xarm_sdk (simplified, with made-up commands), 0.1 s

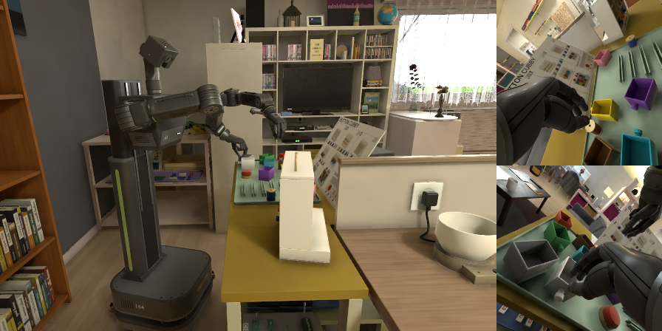R 396 185 855, 22 5 -98, 95 22 22, 11, tips 12 28 105, 20 51 105, 5 51 106, -9 34 56, -18 32 50. L 582 161 953, 11 -9 -99, -76 64 -15, 6, tips 12 -31 104, 20 -48 105, 5 -49 105, -8 -34 55, -18 -33 50. Base. Camera 805 -1180 1200, -25 93 -27, 97 26 -2
right.set_servo_cartesian([395.7, 184.7, 854.8, 167.2, 0.2, 103.0])
right.set_gripper_position(113)
right.move_thumb(12.3, 27.8, 104.9)
right.move_index(20.0, 51.0, 105.5)
right.move_middle(5.4, 51.2, 105.7)
right.move_ring(-8.7, 33.8, 55.5)
right.move_little(-18.0, 32.5, 49.6)
left.set_servo_cartesian([582.2, 161.2, 952.9, -171.6, 0.0, -130.1])
left.set_gripper_position(58)
left.move_thumb(12.1, -30.5, 104.3)
left.move_index(20.2, -48.4, 105.1)
left.move_middle(4.9, -48.9, 105.0)
left.move_ring(-7.9, -33.9, 55.1)
left.move_little(-17.8, -33.0, 50.3)
base.move(0.0, 0.0, 0.0)

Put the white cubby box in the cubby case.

right.set_servo_cartesian([396.6, 182.9, 855.1, 167.2, 0.2, 103.0])
right.set_gripper_position(110)
right.move_thumb(12.4, 27.7, 104.9)
right.move_index(20.0, 51.1, 105.5)
right.move_middle(5.4, 51.4, 105.8)
right.move_ring(-8.7, 33.7, 55.6)
right.move_little(-17.7, 32.5, 49.6)
left.set_servo_cartesian([582.3, 161.1, 952.8, -171.7, 0.0, -130.1])
left.set_gripper_position(55)
left.move_thumb(12.1, -30.3, 104.3)
left.move_index(20.2, -48.5, 105.1)
left.move_middle(4.9, -49.0, 105.0)
left.move_ring(-7.9, -33.9, 55.2)
left.move_little(-17.7, -33.0, 50.3)
base.move(0.1, 0.1, 0.0)
